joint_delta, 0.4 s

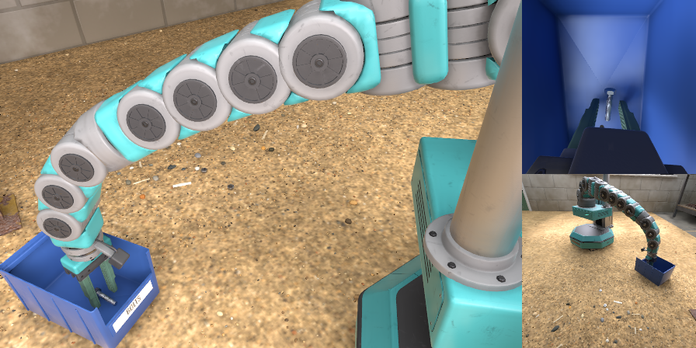R joints -73 34 -10 4 -7 19 25, 80 719 22, 2 6 -100, 95 -32 0, 32. Torso joints 123. Camera -337 277 680, 78 20 -60, 21 -98 -5

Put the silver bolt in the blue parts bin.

R509485492512515498503500
